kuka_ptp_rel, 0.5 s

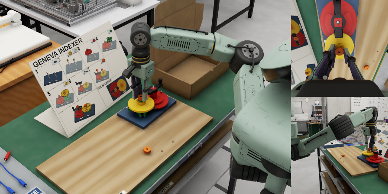R joints 58 115 -77 96 116 -99 131, 706 -35 110, 0 0 -100, -100 -5 0, 24. Torso joints 552. Base. Camera -90 769 926, 56 -58 -59, -72 -69 0

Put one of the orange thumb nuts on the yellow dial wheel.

PTP_REL {A1 -0.33, A2 -0.97, A3 0.78, A4 -0.09, A5 -0.87, A6 -0.85, A7 17.88}
GRIP(38.7)
